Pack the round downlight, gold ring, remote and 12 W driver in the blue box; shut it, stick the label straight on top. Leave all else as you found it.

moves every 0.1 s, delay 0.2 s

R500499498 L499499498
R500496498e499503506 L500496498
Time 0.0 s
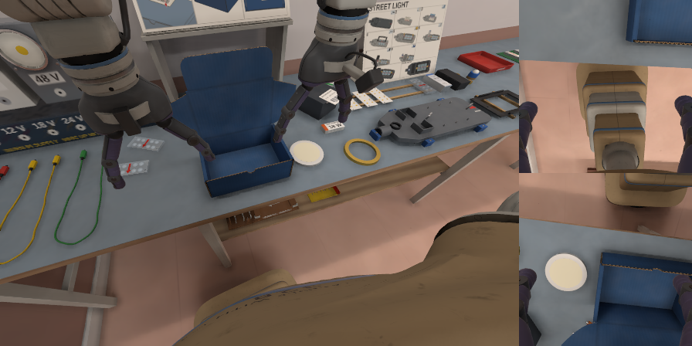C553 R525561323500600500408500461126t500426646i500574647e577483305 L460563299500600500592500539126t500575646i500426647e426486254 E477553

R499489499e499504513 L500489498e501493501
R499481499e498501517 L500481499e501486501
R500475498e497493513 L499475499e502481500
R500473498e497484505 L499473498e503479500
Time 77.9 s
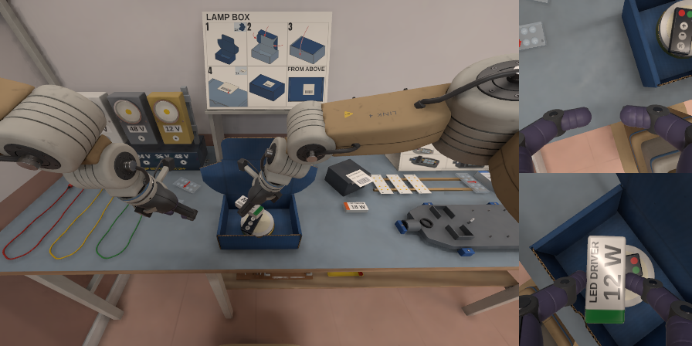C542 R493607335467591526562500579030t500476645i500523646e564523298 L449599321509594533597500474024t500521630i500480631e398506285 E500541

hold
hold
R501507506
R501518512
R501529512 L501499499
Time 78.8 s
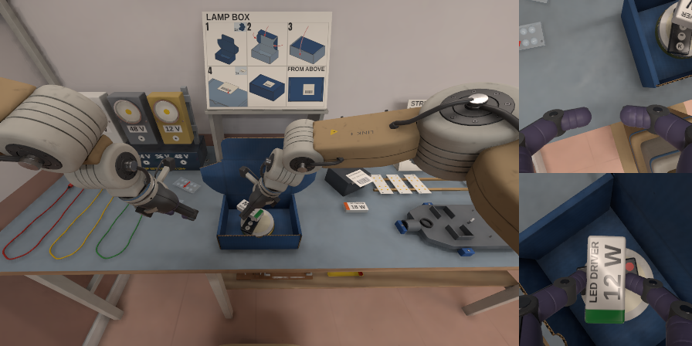C542 R493621340467591526562500579030t500476645i500523646e561534300 L450599321509594533597500474024t500521630i500480631e399506285 E500541

R502514498
R501508498
hold
hold
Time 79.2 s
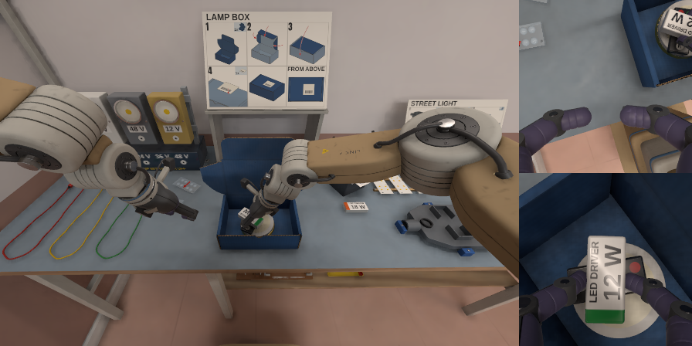C542 R493628340467591526562500579030t500476645i500523646e560538300 L450599321509594533597500474024t500521630i500480631e399506285 E500541

hold
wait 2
R503498499
R504498498
hold
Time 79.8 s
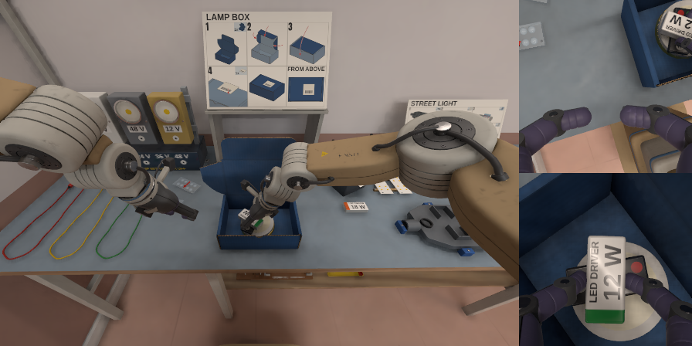C542 R493629340467591526562500579030t500476645i500523646e560539300 L450599321509594533597500474024t500521630i500480631e399506285 E500541

hold
Rt500512497i500482494
Rt500506499i500491498
R501499499t500499500i500501500
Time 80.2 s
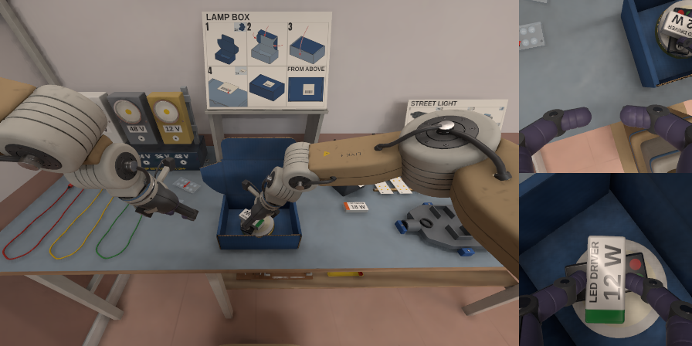C542 R494629340467591526562500579030t500476646i500523646e561538300 L450599321509594533597500474024t500521630i500480631e399506285 E500541

Rt500498500i500502500
Rt500496500i500504500
Rt500495500i500505500
Rt500495500
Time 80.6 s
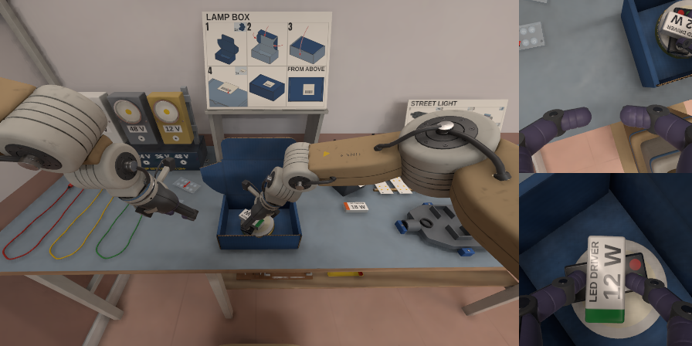C542 R494629340467591526562500579035t500474646i500526646e561538300 L450599321509594533597500474024t500521630i500480631e399506285 E500541

Rt500497500
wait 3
Lt500506507i500492507
Lt500524516i500475516
Lt500540517i500462516
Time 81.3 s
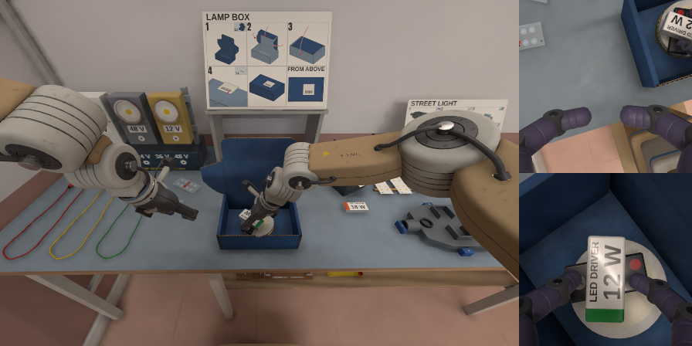C542 R494629340467591526562500579044t500469646i500530646e561538300 L450599321509594533597500474024t500521630i500480631e399506285 E500541

Lt500542509i500458509
Lt500528502i500471502
Lt500513499
Lt500507499i500491499
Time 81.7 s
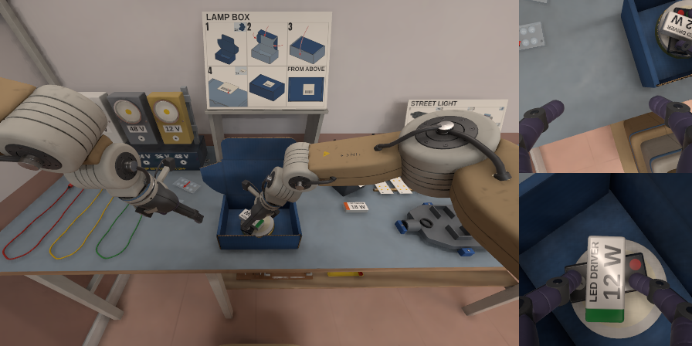C542 R494629340467591526562500579044t500469646i500530646e561538300 L450599321509594533597500474095t500557648i500445648e399506285 E500541

hold
hold
R501485499 L498495505499495497500t500499499i500502499
R501470499500501500500 L496492511497491494500t500496500i500505500
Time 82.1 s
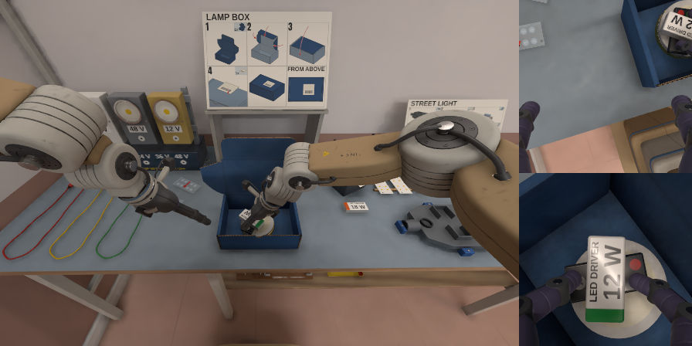C542 R494629340467591526562500579044t500469646i500530646e561538300 L450599321509594533597500474126t500573647i500426647e399506285 E500541

R503455499498503501500 L494490515497490493500
R506445498496507503500t500501500i500499500 L494490515497489493500i500502501
R512441498492515506500t500505499i500494499 L495489515497489492500t500495501i500507502
R518440498489522509500t500501500i500499500 L495489516497488492500t500497499i500504499
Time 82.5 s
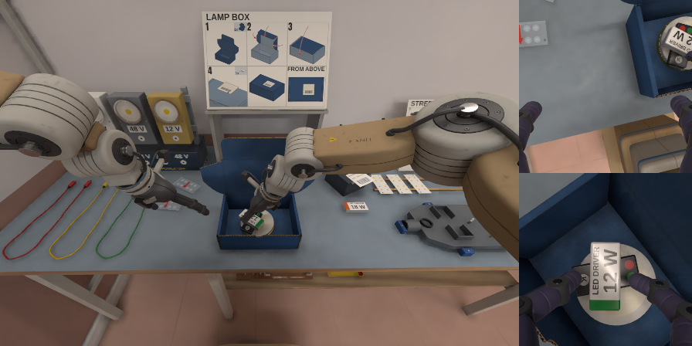C542 R494618340467591526563501577044t500469646i500530646e563531300 L448597326513594531598492485123t500570647i500431647e395507283 E500541

R520443498487526511500t500504499i500494499 L495489516497489492500t500497499i500502499
R520446498486527512500t500500501i500500501 L496489515497489492500t500498499i500501498
R520449499485527511500t500504499i500495499 L496489514496489493500t500497500i500503499
R519452500484526510500t500499500i500501500 L497490514496488493500t500497500i500504500
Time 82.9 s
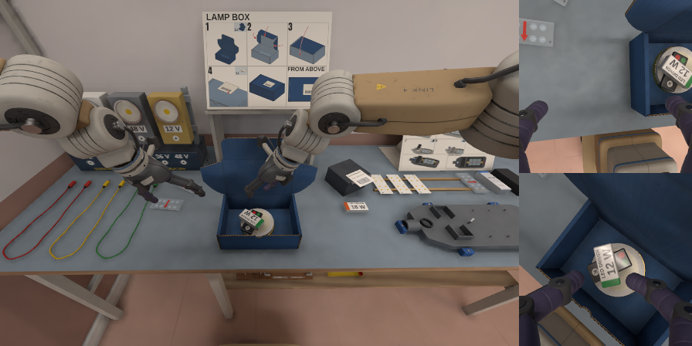C542 R500594340463590524581519555039t500472646i500527646e574519297 L446593333519594529598480502114t500566646i500436647e391509282 E500541

R519455501484526510500t500501500 L498490514495488493500t500497500i500505500
R518460502484526510500t500499501i500501501 L498490513495489492500t500491500i500505500
R517465504483526510500t500504499i500494499 L499489512496489492500i500505500
R516470505483526509500t500502500i500498500 L500489512496489493500t500493500i500505500e505499503
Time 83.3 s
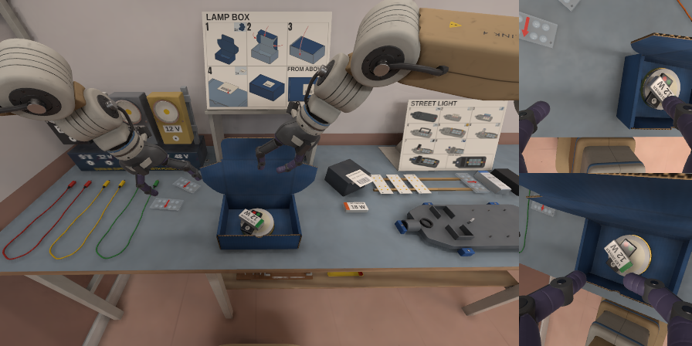C542 R508574340457588520590541515035t500473645i500525646e583512293 L444589339524593526593470520107t500562646i500439647e390510282 E500541

R515475506483524509500t500504499i500495499 L501490511495489493500t500495500i500505500
R514481507483524509500t500501501i500500501 L502490510495489493500t500496500i500505500
R513486508483524508500t500502499i500495499e496494498 L503490510495489494500t500495500i500505500
R513491509482524507500t500501501i500500501e494494498 L503489509494490494500t500495500i500505500
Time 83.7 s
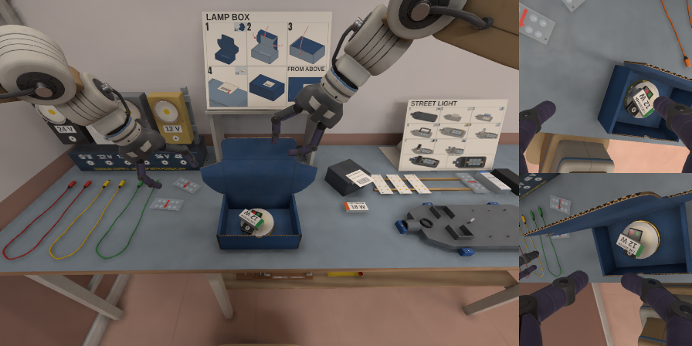C542 R514560342451586516580551469030t500476645i500522646e586509291 L444585345531592524584462538092t500553646i500445646e391510283 E500541

R513494511482525507500t500503499i500495499e491498502 L505489508494489493500t500499500i500505500
R511499512482524507500t500501501i500501501e490502504 L506490508494489493500t500495500i500505500
R510503513481524507500t500503499i500495499e487505505 L507490507494489493500t500499500i500505500
R510506514481523507500t500501501i500501501e484507506 L507490506494490494500t500493500i500505500
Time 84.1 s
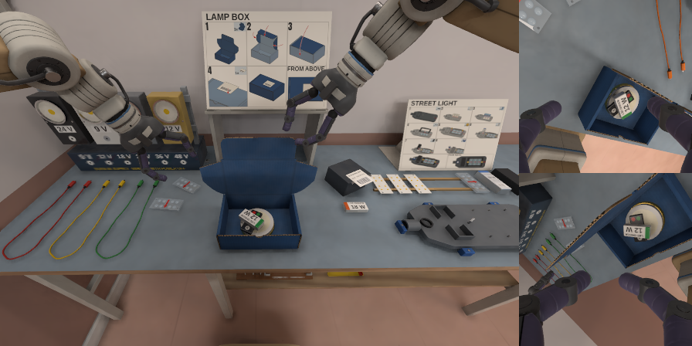C542 R520556348446583512551544426024t500479645i500519646e584508291 L446581350537591521571458556081t500548646i500451646e395511285 E500541

R510509514481523506500t500503499i500495499 L509490506493490494500t500494500i500505500
R509510514482522506500t500499501i500501501 L510490506493489494500t500492500i500505500
R507510512484519505500t500500501 L511490505493489494500t500496500i500505500
R505507508488514503500t500500501 L511489504493490494500t500496500i500505500
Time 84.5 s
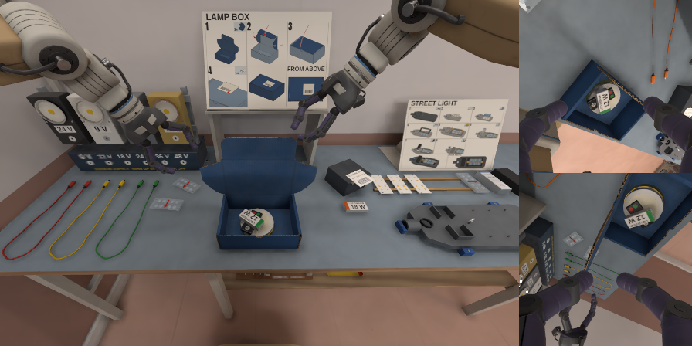C542 R524559354442581508522525406021t500480646i500518646e579510293 L448577353542589518559458569070t500543646i500456646e398511287 E500541

R503503502494508502500 L513489503492490494500t500495500i500505500
L514490502492489494500i500505500
L515490502493490494500t500495500i500505500
L515490502493490494500t500495500i500505500
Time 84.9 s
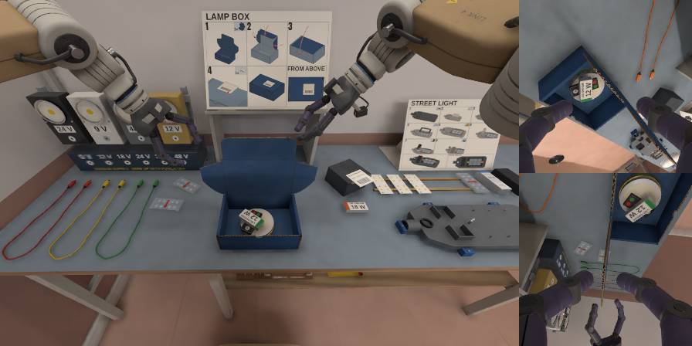C542 R526562358438579506501508400021t500481646i500518647e572514295 L453573355547587515544462582059t500537646i500461646e403512290 E500541

R500499497 L515490501492490494500t500495500i500505500
L516490500491490494500t500495500i500510500
L517490500491490495500t500495500i500505500
L517490500491491495500t500495500i500505500
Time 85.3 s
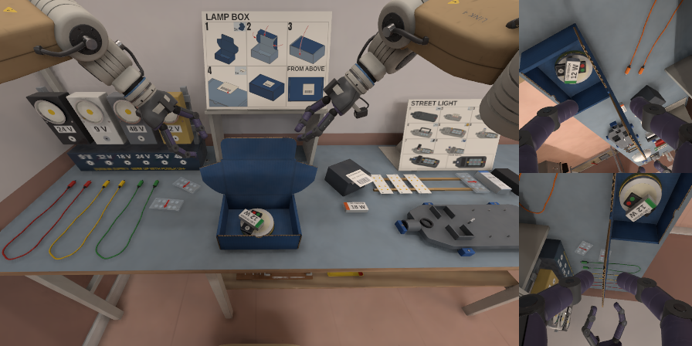C542 R526562358438578506500508400021t500481646i500518647e572514295 L460569357553584512527470591047t500531646i500467646e408512292 E500541

L518490499491491495500t500495500i500505500
L518490499492491495500t500495500
L517491499492491495500t500495500i500505500
L515492498492491495500i500505500
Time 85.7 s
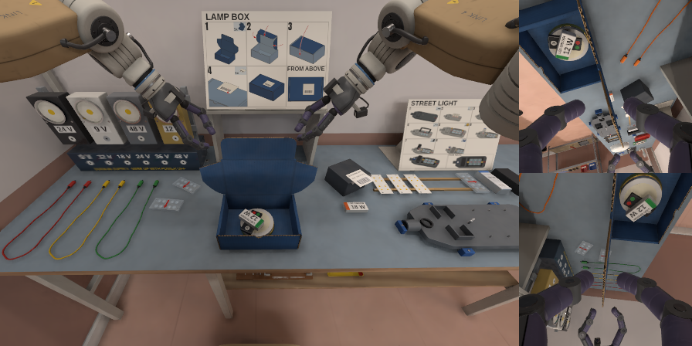C542 R526562358438578507500508400021t500481646i500518647e572514295 L467565358557581508512482598035t500525646i500473646e417512294 E500541

L509495498i500501500
Lt500495498i500506498
L500499497t500499500i500501500
Lt500497499i500505499
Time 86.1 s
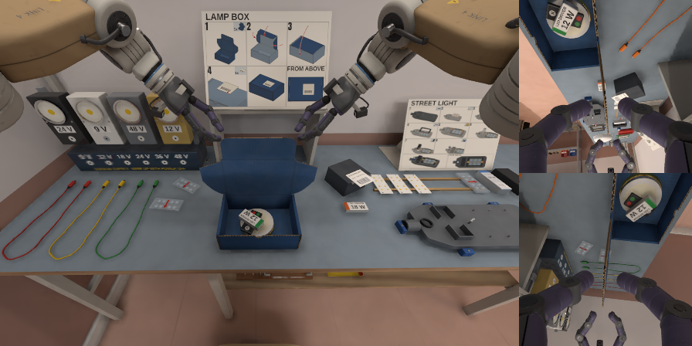C542 R526562358438578507500508400021t500481646i500518647e572514295 L473562358561579507500491600025t500520646i500479646e423513295 E500541

Lt500495499i500508498
Lt500502501i500500501
R500500496 L500500496t500503501
R499501495 L500500495
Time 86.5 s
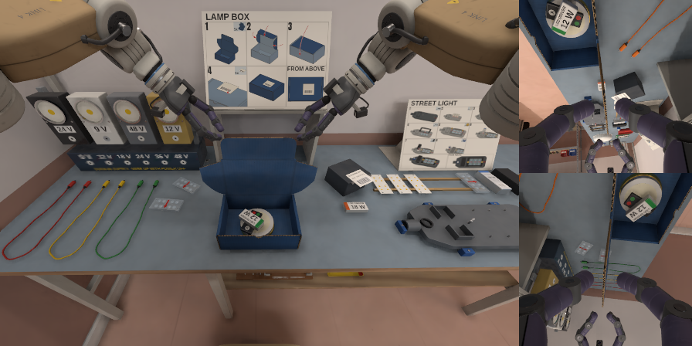C542 R526562358438578506500508400021t500481646i500518647e572514295 L473562358561579507500491600014t500515645i500485645e423513295 E500541

R499501495
hold
hold
R494508496502500500500e507507502 L506508497502500500500
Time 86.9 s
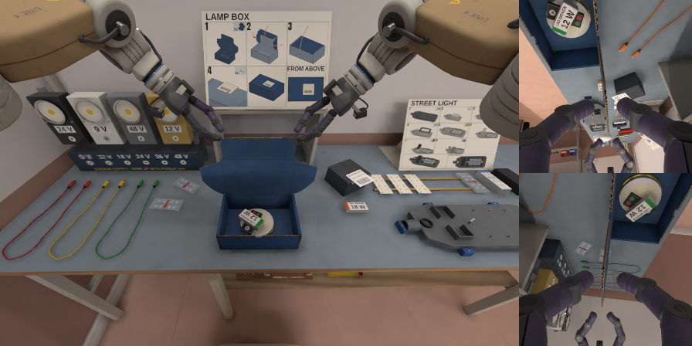C542 R526562358438578507500509400021t500481646i500518647e573514295 L473562358561579507500491600021t500519646i500481647e422513295 E500541

R487516496505500500500e517513503 L512516497504500500500
R486518498506500500500e520517504 L515519498506500500500
R487515498506500500500t500506500i500495500e514518504 L514516498506500500500t500495500i500505500
R492509497504500500500e506513503 L508509498
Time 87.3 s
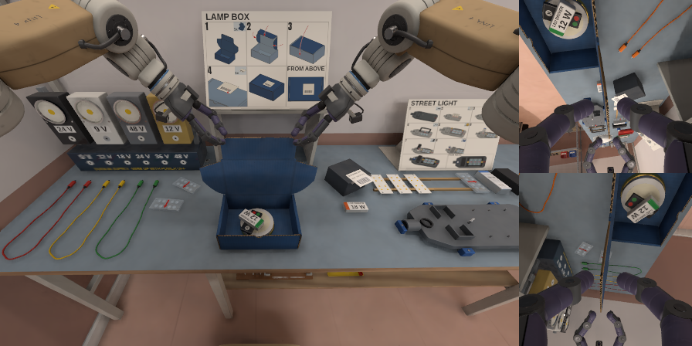C542 R523566358438578509501512401021t500481646i500519647e577517296 L476566358561578509500489599021t500519646i500481647e419516296 E500541

R497502497t500506500i500495500e499503501 Lt500495500i500506500
Rt500505500i500495500e497501501 L501499497t500495500i500506500
Rt500504498i500495498 Lt500496499i500506498
Rt500510496i500486494 Lt500489496i500516493
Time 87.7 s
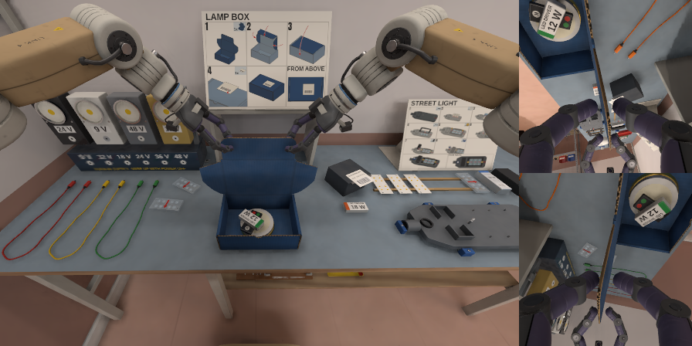C542 R519571358439578513501517401011t500486646i500514647e582521296 L479570358561578513500483599012t500515646i500486647e415520297 E500541

Rt500504498i500495498 L500499498501500500500t500496499i500506498
R500500497501500500500t500511496i500485494 L500499497502499500500t500489495i500517492
R500500494504500500500t500520489i500473484 L499500495504500500500t500481489i500530482
R500502490512500500500t500527483i500464474 L499502491512500500500t500474484i500537473
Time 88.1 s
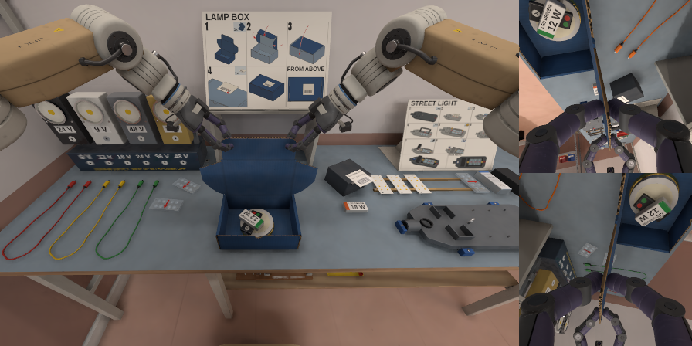C542 R519571358438578513500517401000t500491645i500507644e582522296 L479571358561578513500483599000t500508645i500492645e415520297 E500541

R501504487521500500500i500466475 L499503487521500500500t500475484i500536474
R501505484527500500500t500527483i500466476 L499505484527500500500t500475484
R501508483531500500500e544538484 L499507483531500500500e474517490
R501510483532500500500 L499510483532500500500e463532483
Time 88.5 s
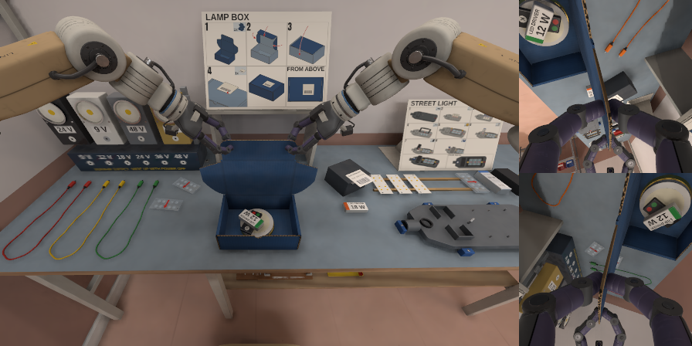C542 R519571356439574526501534406000t500493644i500505644e595528294 L480571356561574527500466594000t500507644i500494644e402525294 E500541

R501512484533500501500 L500512484533501499500e468539484
R501514486533500501500 L500514485533501499500
R500515487532499500500 L501514486532500500500
R499516488532499500500 L502515488533500500500
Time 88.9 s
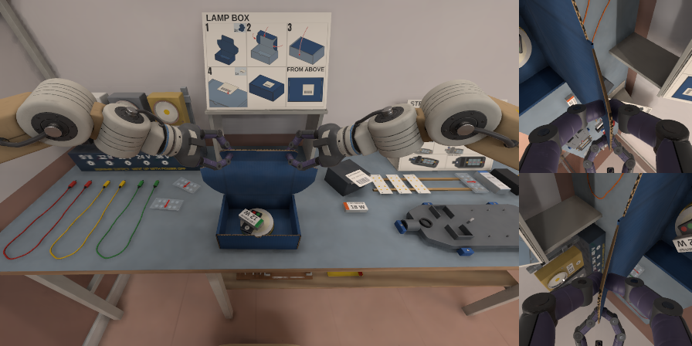C542 R519574350438550561500577437000t500493645i500505644e615547285 L480574350562550561500423564000t500507644i500494644e384541286 E500541

R499517489532500501500 L502516489533500499500
R500518492533500501500 L501518492533500499500
R501519495533501501500 L501519495533500500500
R501520498534501501500 L500519498534499500500
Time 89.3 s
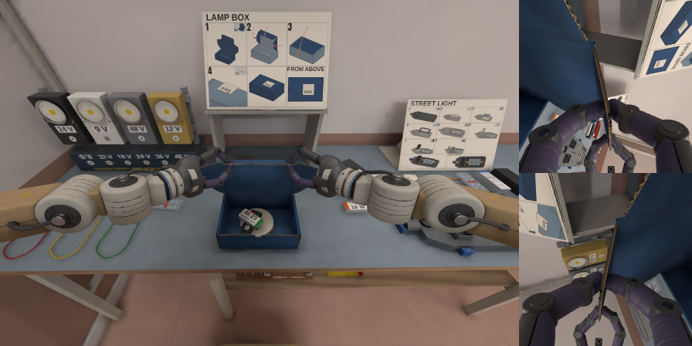C542 R519580345437518576500597477000t500493644i500505644e618571273 L480580346562518576500403523000t500507644i500494644e380566277 E500541

R501519499533501501500e476536490 L500518499533498500500
R502516499528501500500e477525496 L500515499528499500500
R501512499521501500500 L500511499521499500500
R501507499512501500500 L500506499513499499500
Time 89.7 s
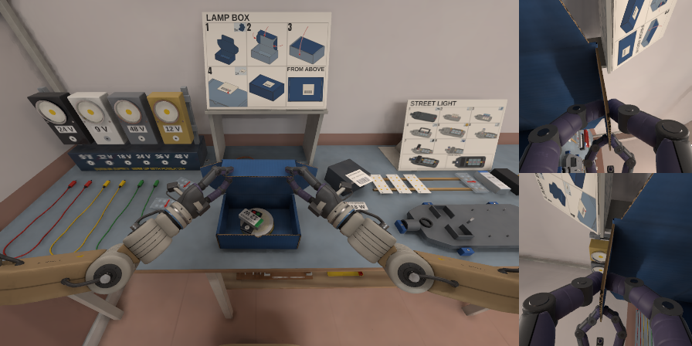C542 R519586345437485577499598518000t500493644i500505644e612584268 L480586345562486577500402482000t500507644i500494644e386581272 E500541

hold
L500499499501500500500
hold
hold
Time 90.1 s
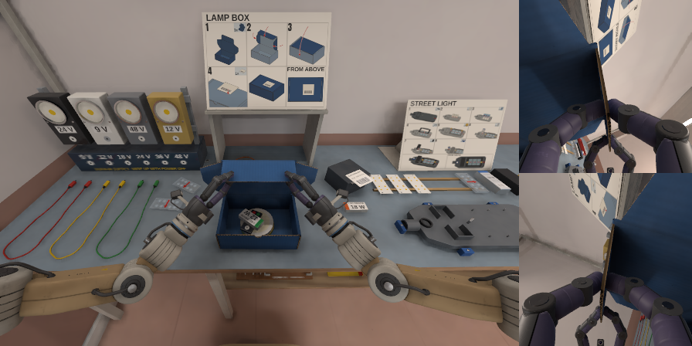C542 R519588345438471573500593537000t500493644i500505644e607589267 L479589345561470573500407463000t500507644i500494644e392588271 E500541

R502497499494500500500 L500496499493500500500
R501494499485500500500 L500492499485500500500
R501490499477500499500 L500489499477500500500e482475507
R501488498472500499500 L501487498472500500500
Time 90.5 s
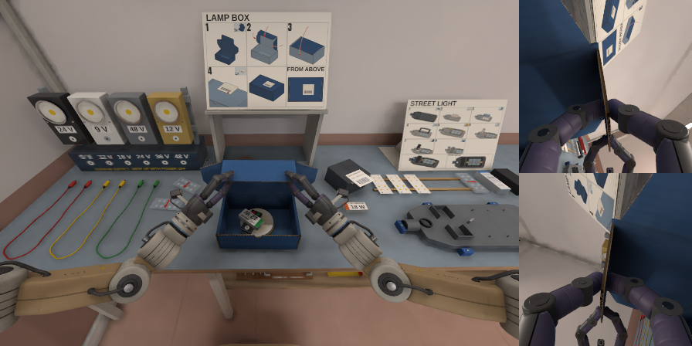C542 R519587345438478576499596527000t500493644i500506644e610587268 L480587345561478576499404473000t500507644i500494644e389585271 E500541

R500486499469500499500 L501485498469501501500
R500485499468499499500 L501484499469501501500
R500484501469499499500 L502483501469501500500
R500484504470500499500 L501483503470501500500
